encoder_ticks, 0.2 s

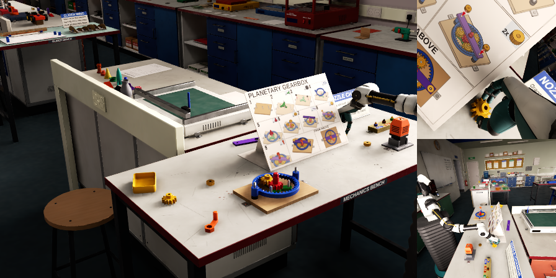R joints 19 61 54 60 -53 -8, 407 -737 29, 0 0 -100, 91 -42 0, 34, tips 15 22 124, 24 72 125, 7 71 125, -10 41 66, -21 39 60. Torso joints 420. Base. Camera 392 1475 885, 26 -89 -38, -96 -27 -3
2265,2743,2662,2733,1449,1958,34,15,22,124,24,72,125,7,71,125,-10,41,66,-21,39,60,420,0,0,2048

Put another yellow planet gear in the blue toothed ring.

2267,2742,2660,2733,1448,1957,14,15,34,124,24,61,125,7,60,125,-10,41,66,-21,39,60,420,0,0,2048
